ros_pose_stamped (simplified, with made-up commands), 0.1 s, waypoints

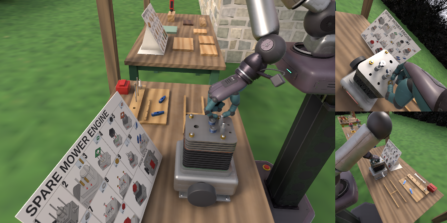R 393 241 216, 0 0 -100, 97 24 0, 5, tips 17 33 106, 18 62 108, 7 43 74, -10 41 65, -21 39 59. Base. Camera 532 787 628, 3 -81 -59, -100 -6 3
pose: {position: {x: 0.3934, y: 0.2408, z: 0.2159}, orientation: {x: -0.618, y: -0.786, z: -0.001, w: 0.001}}
gripper: {position: 0.0048}
thumb: {thumb_x: 0.0174, thumb_y: 0.0326, thumb_z: 0.1060}
index: {index_x: 0.0182, index_y: 0.0619, index_z: 0.1075}
middle: {middle_x: 0.0066, middle_y: 0.0430, middle_z: 0.0736}
ring: {ring_x: -0.0097, ring_y: 0.0406, ring_z: 0.0653}
little: {little_x: -0.0213, little_y: 0.0391, little_z: 0.0593}
base: {forward: 0.0000, left: 0.0000, turn_left: 0.000}

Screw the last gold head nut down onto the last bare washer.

pose: {position: {x: 0.3936, y: 0.2402, z: 0.2158}, orientation: {x: -0.648, y: -0.761, z: -0.001, w: 0.001}}
gripper: {position: 0.0000}
thumb: {thumb_x: 0.0176, thumb_y: 0.0375, thumb_z: 0.1060}
index: {index_x: 0.0182, index_y: 0.0569, index_z: 0.1075}
middle: {middle_x: 0.0066, middle_y: 0.0435, middle_z: 0.0741}
ring: {ring_x: -0.0097, ring_y: 0.0407, ring_z: 0.0656}
little: {little_x: -0.0212, little_y: 0.0393, little_z: 0.0595}
base: {forward: -0.0005, left: 0.0004, turn_left: 0.000}
